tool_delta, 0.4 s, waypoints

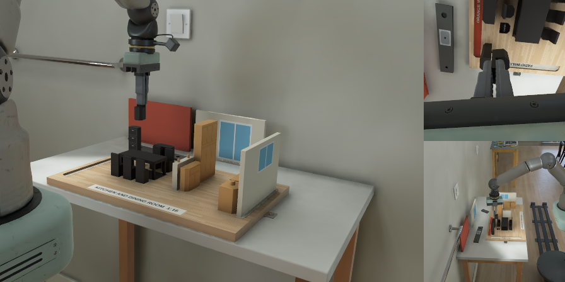R -173 174 1058, -1 100 0, -32 0 -95, 4. Base. Camera 360, 1 25 97, 100 -5 0

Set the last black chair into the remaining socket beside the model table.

R521517595500501521496 B500500500
